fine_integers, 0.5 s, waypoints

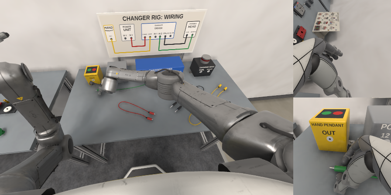R 696 256 4, 5 58 -81, 99 -14 -4, 13, tips 16 30 122, 18 71 123, 7 47 80, -11 43 71. L 557 452 440, 100 -6 5, -8 -95 31, 104, tips 9 10 133, 25 -112 135, 7 -113 135, -11 -113 131. Base. Head -7 53. Camera 130 -7 627, 60 -7 -80, -12 -99 0
69605,25551,388,-20031,-17213,-6110,1315,1628,2972,12185,1837,7124,12287,707,4690,8039,-1098,4319,7093,55690,45159,44028,19745,2549,20624,10370,877,990,13309,2492,-11246,13485,650,-11253,13532,-1138,-11320,13130,0,0,0,-1202,9228

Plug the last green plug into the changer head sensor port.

69621,25567,290,-20054,-17222,-6105,586,1735,3536,12225,1825,6722,12389,707,4694,8007,-1098,4334,7064,55691,45214,43995,19737,2538,20635,10370,878,986,13311,2493,-11248,13484,650,-11251,13532,-1138,-11320,13130,1,5,2,-1195,9225
